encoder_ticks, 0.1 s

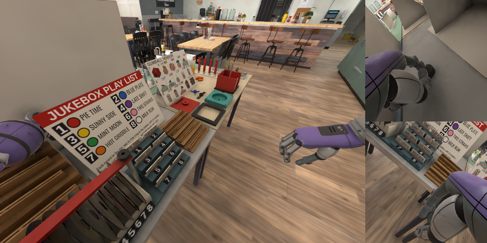R joints 76 86 -44 114 115 -65 -50, 416 -298 170, 0 1 -100, 34 94 1, 14, tips 16 32 125, 21 61 126, 4 61 126, -13 62 122. L joints 71 58 -35 45 109 -55 -68, 573 506 10, 14 -7 -99, -88 46 -16, 0, tips 32 -78 95, 29 -111 121, 5 -40 64, -10 -37 59. Torso joints 350. Base. Head 6 42. Camera 191 9 496, 73 8 -67, 11 -99 0
2910,3032,1550,3341,3360,1307,1482,14,16,32,125,21,61,126,4,61,126,-13,62,122,2861,2708,1651,2564,3291,1426,1274,0,32,-78,95,29,-111,121,5,-40,64,-10,-37,59,350,0,0,2048,2118,2530

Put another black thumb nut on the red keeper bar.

2910,3032,1550,3341,3360,1307,1482,14,16,32,125,21,61,126,4,61,126,-13,62,122,2859,2737,1631,2599,3264,1415,1321,0,33,-78,94,29,-110,122,5,-40,64,-10,-37,59,350,0,0,2048,2117,2529
